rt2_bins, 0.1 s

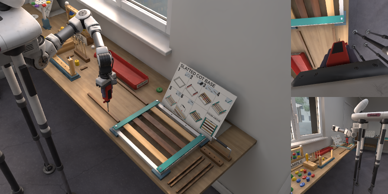R 468 -297 228, -3 -1 -100, -99 -14 3, 42. Base. Camera -177 -1327 1310, 49 54 -68, 74 -67 0

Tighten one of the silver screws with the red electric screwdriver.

0 123 111 127 128 127 121 181 128 128 128
